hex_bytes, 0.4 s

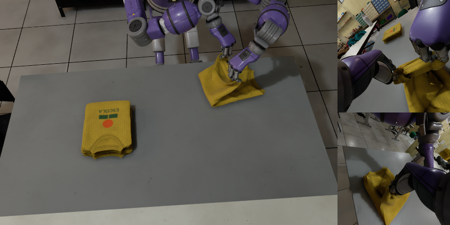R 177 1090 1052, 0 100 0, 67 1 -74, 0, tips 13 41 125, 22 48 125, 3 52 127, -13 47 122. L 211 1089 925, 0 100 0, 90 0 43, 0, tips 19 -44 122, 22 -60 127, 5 -56 126, -12 -50 122. Base. Camera 1237, -5 82 57, 100 6 0

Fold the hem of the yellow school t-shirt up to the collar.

9A08DB9BB8067FB858FFF8008008008008008008008008008008008007B19D59BD7F480887CFFF800800800800800800800800800800800800800800800
